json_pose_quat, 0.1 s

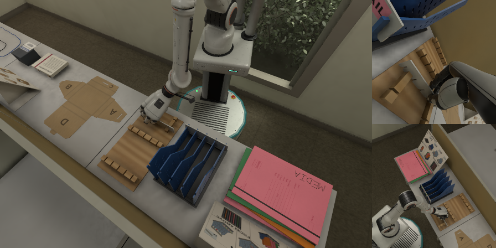R 483 -262 56, -14 -48 -86, 96 -29 1, 1, tips 21 54 177, 34 77 179, 9 76 178, -14 57 94, -30 55 84. Base. Camera 929 84 874, -47 -17 -86, -25 97 -5
{"arm": {"position": [0.483, -0.262, 0.056], "rotation": [0.157, 0.777, 0.574, -0.208], "gripper": 0.001, "thumb": [0.021, 0.054, 0.177], "index": [0.034, 0.077, 0.179], "middle": [0.009, 0.076, 0.178], "ring": [-0.014, 0.057, 0.094], "little": [-0.030, 0.055, 0.084]}, "base": [0.000, 0.000, 0.000]}

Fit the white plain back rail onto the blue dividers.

{"arm": {"position": [0.482, -0.262, 0.056], "gripper": 0.000, "thumb": [0.022, 0.062, 0.174], "index": [0.032, 0.073, 0.177], "middle": [0.008, 0.073, 0.176], "ring": [-0.014, 0.057, 0.091], "little": [-0.030, 0.056, 0.082]}}
